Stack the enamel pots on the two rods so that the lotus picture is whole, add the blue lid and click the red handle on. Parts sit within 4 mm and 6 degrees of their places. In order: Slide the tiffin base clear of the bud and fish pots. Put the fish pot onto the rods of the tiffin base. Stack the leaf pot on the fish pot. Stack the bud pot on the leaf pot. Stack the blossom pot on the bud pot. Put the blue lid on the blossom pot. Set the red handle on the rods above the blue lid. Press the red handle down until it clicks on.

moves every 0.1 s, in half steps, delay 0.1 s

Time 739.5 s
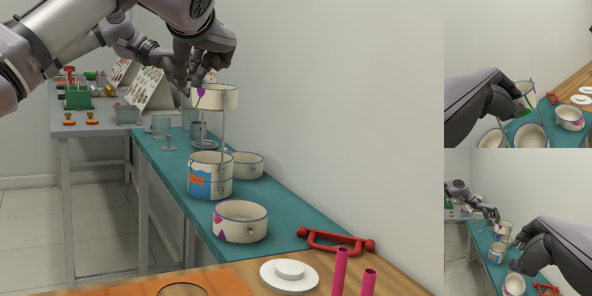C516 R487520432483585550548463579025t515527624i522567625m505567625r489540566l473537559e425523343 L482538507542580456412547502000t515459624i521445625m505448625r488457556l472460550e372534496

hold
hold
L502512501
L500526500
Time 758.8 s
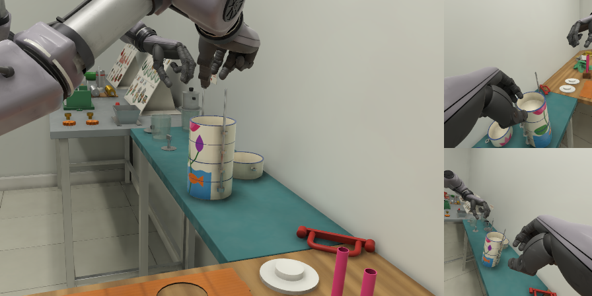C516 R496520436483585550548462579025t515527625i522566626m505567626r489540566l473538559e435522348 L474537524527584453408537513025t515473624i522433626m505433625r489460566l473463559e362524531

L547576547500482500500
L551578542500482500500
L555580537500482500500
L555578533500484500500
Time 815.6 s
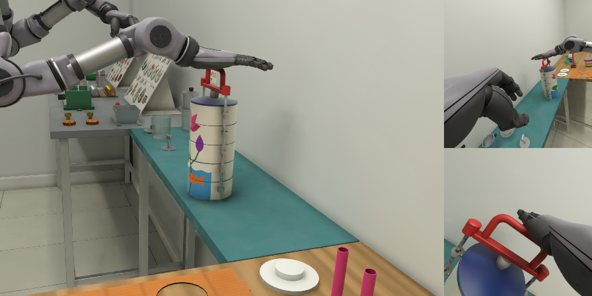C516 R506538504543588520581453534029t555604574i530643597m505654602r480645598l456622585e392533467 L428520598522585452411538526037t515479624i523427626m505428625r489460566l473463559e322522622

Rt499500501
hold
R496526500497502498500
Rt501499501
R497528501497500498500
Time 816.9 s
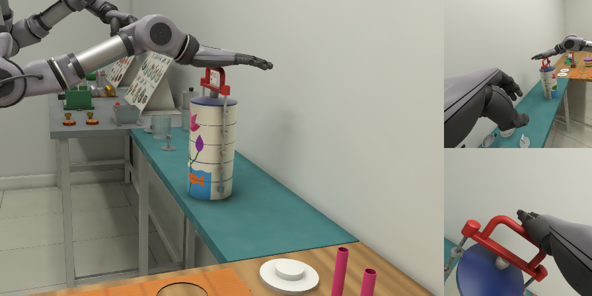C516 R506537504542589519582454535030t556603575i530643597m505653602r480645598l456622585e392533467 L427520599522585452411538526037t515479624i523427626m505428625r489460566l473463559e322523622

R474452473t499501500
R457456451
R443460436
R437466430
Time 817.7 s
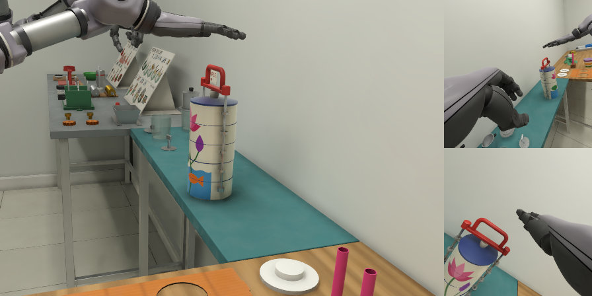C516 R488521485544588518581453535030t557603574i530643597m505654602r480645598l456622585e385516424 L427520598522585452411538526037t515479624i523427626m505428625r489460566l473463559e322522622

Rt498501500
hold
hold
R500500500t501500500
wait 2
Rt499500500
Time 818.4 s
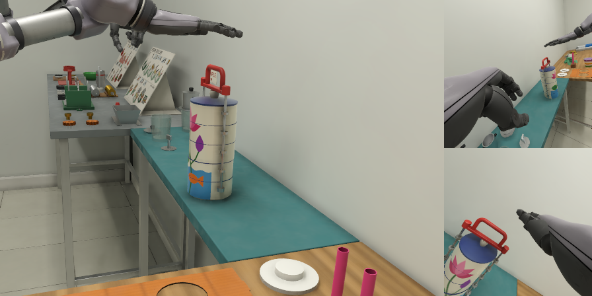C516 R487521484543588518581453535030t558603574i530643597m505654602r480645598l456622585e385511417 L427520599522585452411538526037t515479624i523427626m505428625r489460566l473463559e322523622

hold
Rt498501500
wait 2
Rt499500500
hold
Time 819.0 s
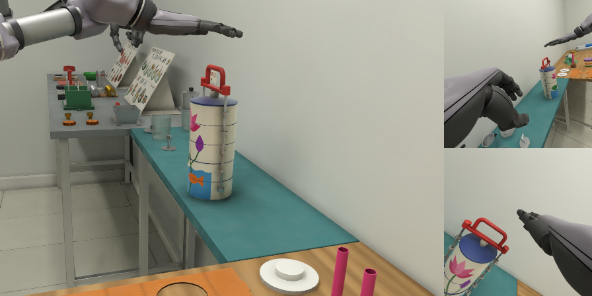C516 R487521484543588518581453535029t556604574i530643597m505654602r480645598l456622585e385511417 L427520599522585452411538526037t515479624i523427626m505428625r489460566l473463559e322523622

hold
hold
hold
hold
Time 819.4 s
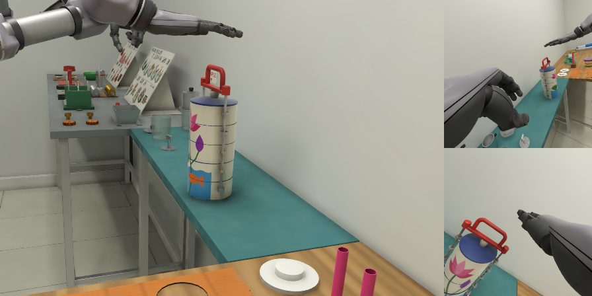C516 R487521484543588518581453535029t555604574i530643597m505654602r480645598l456622585e385511417 L427520599522585452411538526037t515479624i523427626m505428625r489460566l473463559e322523622

done
